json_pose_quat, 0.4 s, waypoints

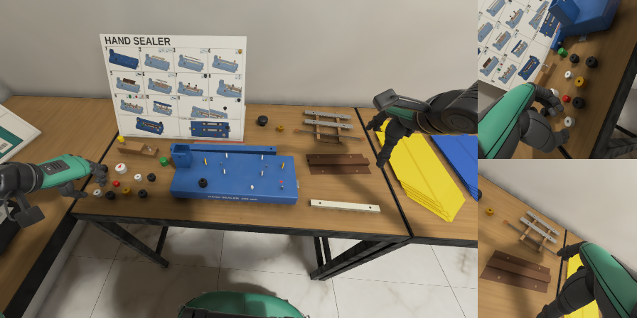R 499 -291 135, 1 1 -100, 99 -17 1, 96, tips 15 -12 123, 23 106 124, 6 106 125, -10 40 66, -21 39 60. L 386 416 38, 11 18 -98, -87 50 0, 29, tips 15 -25 124, 24 -69 125, 6 -68 125, -10 -40 66, -22 -39 60. Base. Head 4 43. Camera 151 6 494, 61 6 -79, 8 -100 -1
{"right": {"position": [0.499, -0.291, 0.135], "rotation": [0.001, 0.765, 0.644, 0.006], "gripper": 0.096, "thumb": [0.015, -0.012, 0.123], "index": [0.023, 0.106, 0.124], "middle": [0.006, 0.106, 0.125], "ring": [-0.010, 0.040, 0.066], "little": [-0.021, 0.039, 0.060]}, "left": {"position": [0.386, 0.416, 0.038], "rotation": [0.094, -0.497, 0.861, 0.052], "gripper": 0.029, "thumb": [0.015, -0.025, 0.124], "index": [0.024, -0.069, 0.125], "middle": [0.006, -0.068, 0.125], "ring": [-0.010, -0.040, 0.066], "little": [-0.022, -0.039, 0.060]}, "base": [0.000, 0.000, 0.000], "head": [0.077, 0.746]}

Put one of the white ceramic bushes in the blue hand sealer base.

{"right": {"position": [0.500, -0.292, 0.136], "little": [-0.020, 0.038, 0.061]}, "left": {"position": [0.385, 0.417, 0.022], "rotation": [0.091, -0.496, 0.862, 0.048], "gripper": 0.024, "thumb": [0.015, -0.028, 0.124], "index": [0.024, -0.066, 0.125], "middle": [0.006, -0.064, 0.125], "ring": [-0.010, -0.041, 0.066], "little": [-0.021, -0.039, 0.060]}, "base": [0.001, 0.000, 0.000], "head": [0.078, 0.741]}
